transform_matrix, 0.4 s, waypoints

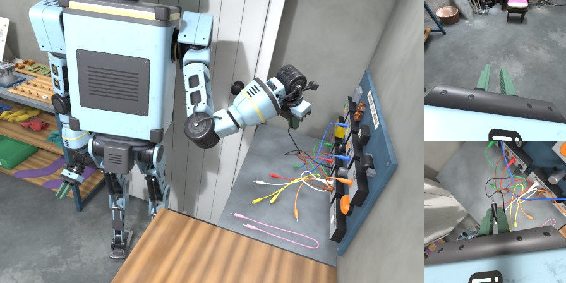R -131 -632 1078, 31 -32 -90, -71 -71 1, 10. L -120 326 504, -80 26 -54, 42 89 -20, 22. Base. Camera -1047 -377 1598, 82 2 -58, 10 -99 11
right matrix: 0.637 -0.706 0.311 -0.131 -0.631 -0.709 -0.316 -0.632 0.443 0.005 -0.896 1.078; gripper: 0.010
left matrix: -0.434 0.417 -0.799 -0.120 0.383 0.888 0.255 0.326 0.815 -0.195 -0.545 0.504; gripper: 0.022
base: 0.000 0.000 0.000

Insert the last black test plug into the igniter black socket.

right matrix: 0.274 -0.950 0.150 -0.162 -0.826 -0.312 -0.469 -0.682 0.492 0.004 -0.871 1.095; gripper: 0.000
left matrix: -0.434 0.417 -0.798 -0.120 0.383 0.888 0.255 0.326 0.815 -0.195 -0.545 0.504
